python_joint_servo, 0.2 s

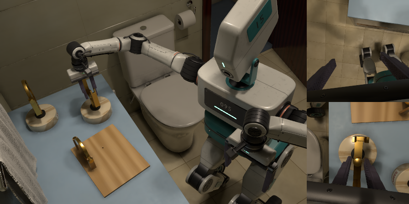R joints 126 86 -106 78 -91 110 101, 365 -608 895, 0 1 -100, 94 -33 0, 36. L joints 148 49 -109 118 -46 97 -116, 312 204 1004, 0 0 -100, 0 -100 0, 128. Torso joints 208. Base. Camera 838 450 1928, -43 -55 -72, -71 70 -11
right.servo_j([2.195, 1.496, -1.852, 1.362, -1.593, 1.914, 1.762])
right.gripper.move(0.036)
left.servo_j([2.575, 0.863, -1.909, 2.051, -0.811, 1.696, -2.016])
left.gripper.move(0.128)
torso.move(0.208)
base.move(0.000, 0.000, 0.000)

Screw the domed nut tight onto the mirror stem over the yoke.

right.servo_j([2.164, 1.500, -1.816, 1.373, -1.602, 1.916, 1.261])
